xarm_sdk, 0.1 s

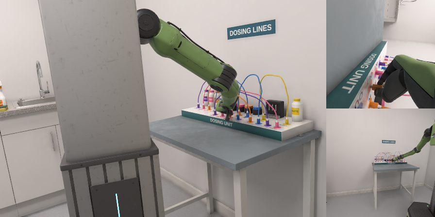R 451 -660 872, 45 -73 -52, 87 48 8, 1, tips 15 35 124, 16 58 125, 6 45 63, -10 43 56. Base. Camera -882 6 1220, 96 -22 -19, -24 -97 -9
arm.set_servo_cartesian([450.7, -660.2, 871.8, 171.4, 58.2, 111.6])
arm.set_gripper_position(9)
arm.move_thumb(15.5, 35.5, 123.7)
arm.move_index(16.4, 57.8, 125.0)
arm.move_middle(6.1, 45.1, 62.5)
arm.move_ring(-10.3, 42.9, 55.6)
base.move(0.0, 0.0, 0.0)

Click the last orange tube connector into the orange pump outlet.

arm.set_servo_cartesian([448.0, -660.9, 866.9, 171.8, 57.8, 111.4])
arm.set_gripper_position(0)
arm.move_thumb(20.4, 62.1, 112.0)
arm.move_index(20.9, 30.5, 111.9)
arm.move_middle(6.1, 45.1, 62.4)
arm.move_ring(-10.3, 42.9, 55.7)
base.move(0.1, 0.0, 0.0)
